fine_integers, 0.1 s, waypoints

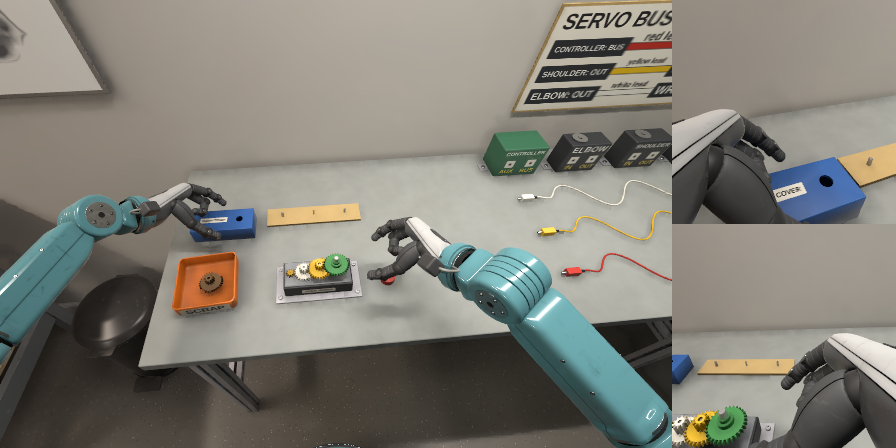R 449 -102 864, 16 69 -70, 97 -23 0, 41, tips 15 8 124, 15 85 125, 6 43 74. L 604 202 807, 0 -67 -74, -100 0 0, 51, tips 15 -2 124, 15 -91 125, 6 -43 74. Base. Camera 151 -7 1334, 62 -5 -79, -9 -100 0
44853,-10187,86437,-19840,-15634,-8245,4121,1545,823,12446,1532,8543,12539,619,4346,7400,60427,20222,80709,17974,-17912,6891,5056,1493,-185,12448,1542,-9146,12545,639,-4336,7393,0,0,0

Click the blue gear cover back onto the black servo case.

44288,-16662,82937,-20656,-14939,-8523,4085,1458,716,12440,1536,8546,12537,621,4348,7298,60392,19823,79509,18107,-17846,6896,5026,1499,-195,12451,1546,-9166,12544,640,-4338,7289,-21,25,0
